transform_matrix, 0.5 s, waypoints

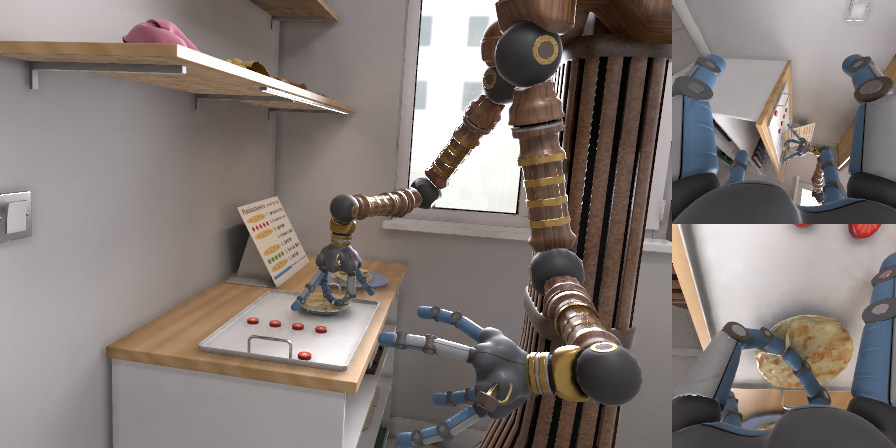R 510 -86 37, 6 -5 -100, 78 -62 7, 3, tips 0 -12 163, 142 0 161, 0 11 163, -143 0 160. L 239 561 143, 92 -31 -25, 39 62 67, 195, tips 0 110 179, 110 0 179, 0 -110 179, -110 0 179. Base. Camera 213 1417 512, 20 -97 -16, -98 -21 5
right matrix: 0.619 0.784 0.056 0.510 0.786 -0.617 -0.046 -0.086 -0.001 0.072 -0.997 0.037; gripper: 0.003; thumb: 0.000 -0.012 0.163; index: 0.142 0.000 0.161; middle: 0.000 0.011 0.163; ring: -0.143 0.000 0.160
left matrix: 0.049 0.394 0.918 0.239 0.719 0.624 -0.306 0.561 -0.693 0.675 -0.253 0.143; gripper: 0.195; thumb: 0.000 0.110 0.179; index: 0.110 0.000 0.179; middle: 0.000 -0.110 0.179; ring: -0.110 0.000 0.179
base: 0.000 0.000 0.000

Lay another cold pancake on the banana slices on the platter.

right matrix: 0.619 0.781 0.079 0.500 0.785 -0.616 -0.061 -0.078 0.001 0.100 -0.995 0.047; gripper: 0.000; thumb: 0.000 -0.004 0.162; index: 0.144 0.000 0.159; middle: 0.000 0.002 0.160; ring: -0.144 0.000 0.159
left matrix: 0.050 0.393 0.918 0.239 0.719 0.624 -0.306 0.561 -0.693 0.676 -0.251 0.143
